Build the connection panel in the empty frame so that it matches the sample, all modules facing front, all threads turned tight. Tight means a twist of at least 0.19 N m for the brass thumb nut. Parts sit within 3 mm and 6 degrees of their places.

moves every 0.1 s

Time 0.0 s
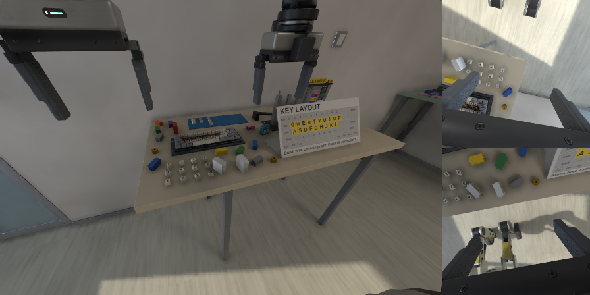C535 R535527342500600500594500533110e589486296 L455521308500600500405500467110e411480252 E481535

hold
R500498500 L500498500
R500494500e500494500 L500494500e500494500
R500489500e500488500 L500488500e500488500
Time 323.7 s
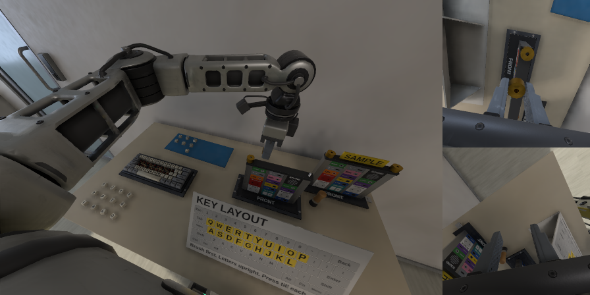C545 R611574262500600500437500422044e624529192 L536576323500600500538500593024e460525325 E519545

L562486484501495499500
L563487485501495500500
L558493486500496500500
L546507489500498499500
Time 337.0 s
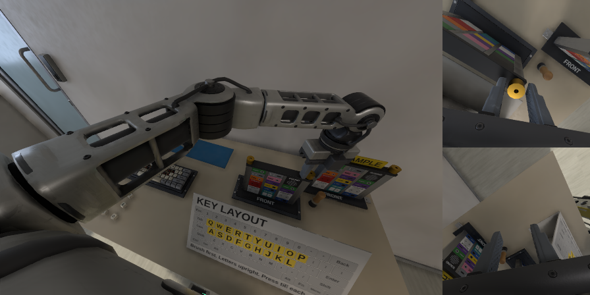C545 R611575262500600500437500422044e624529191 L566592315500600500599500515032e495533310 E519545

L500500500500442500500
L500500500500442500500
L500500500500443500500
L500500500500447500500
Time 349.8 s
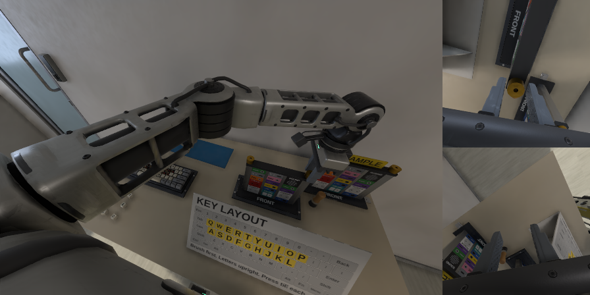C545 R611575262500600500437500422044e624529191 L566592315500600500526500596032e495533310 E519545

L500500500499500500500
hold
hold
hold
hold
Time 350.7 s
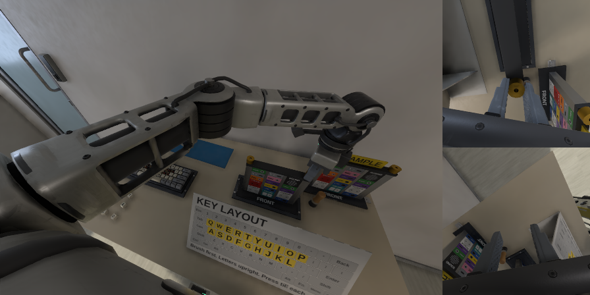C545 R611575262500600500437500423044e624529191 L566592315500600500572500569022e495533310 E519545

L500500500500557500500
L500500500500557500500
L500500500500557500500
L500500500500556500500
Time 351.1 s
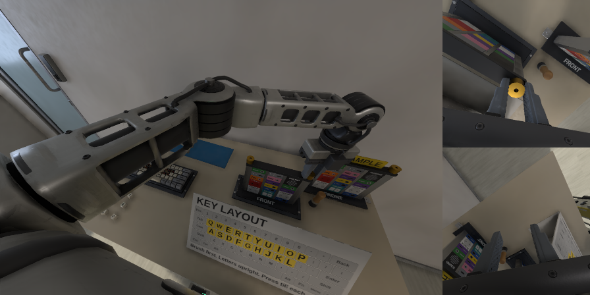C545 R611575262500600500437500422044e624529191 L566592315500600500600500492022e495532310 E519545

L500500500500556500500
L500500500500557500500
L500500500500557500500
L500500501500557500500
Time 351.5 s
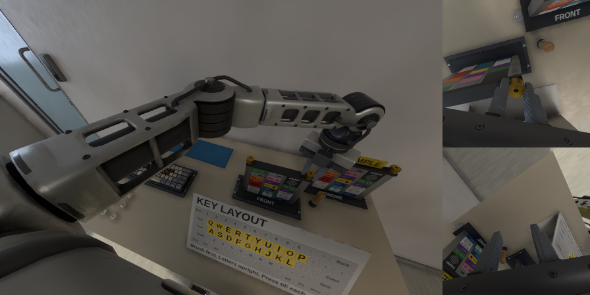C545 R611575262500600500437500422044e624529191 L566592315500600500561500421022e495532310 E519545

L500500500500557500500
L500500500500556500500
L500500500500556500500
L500500500500557500500
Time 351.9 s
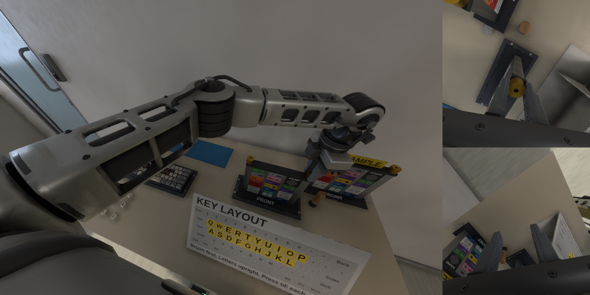C545 R611575262500600500437500422044e624529191 L566592315500600500482500402022e495532310 E519545

L500500501500557500500
L500500501500556500500
L500500500500556500500
L500500500500557500500
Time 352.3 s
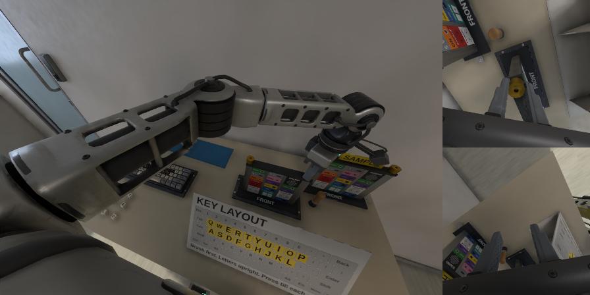C545 R611575262500600500437500422044e624529192 L566592315500600500416500446022e495532310 E519545

L500500500500558500500
L500500500500559500500
L500500500500558500500
L500500500500554500500
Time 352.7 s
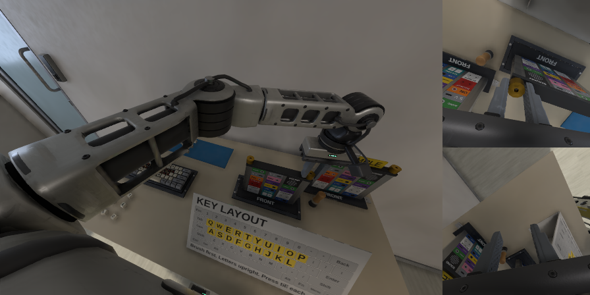C545 R611575262500600500437500422044e624529191 L566592315500600500404500528023e494532310 E519545

L500500500500534500500
L500500500500514500500
hold
hold
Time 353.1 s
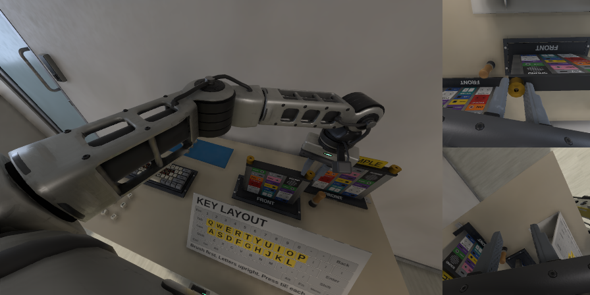C545 R611575262500600500437500422044e624529191 L566592315500600500417500555024e495532310 E519545

L500500500500500500536
hold
hold
hold
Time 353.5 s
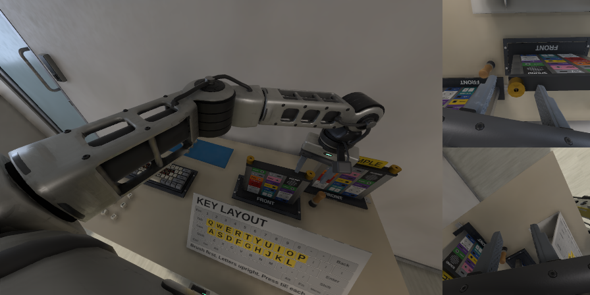C545 R611575262500600500437500422044e624529191 L566592315500600500416500555060e495532310 E519545

L500499500
L500493500
L499484499
L496472495
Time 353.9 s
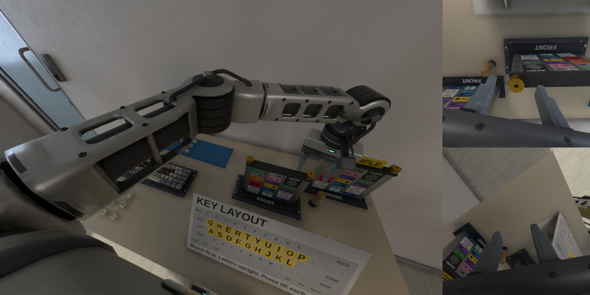C545 R611575262500600500437500422044e624529191 L566587315500600500417500555060e494530310 E519545

L490464489
L479466475
L469473462
L466479460
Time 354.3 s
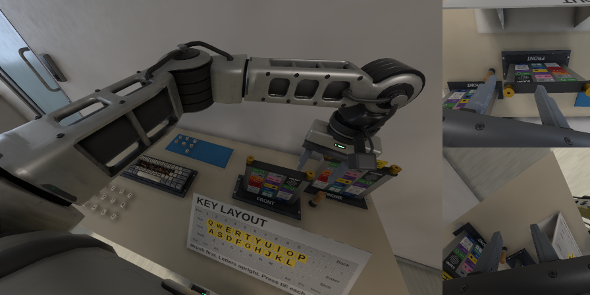C545 R611575262500600500437500422044e624529191 L556574303501600500417500555060e486522315 E519545

L470484464
L478490474
L486494483
L494497491
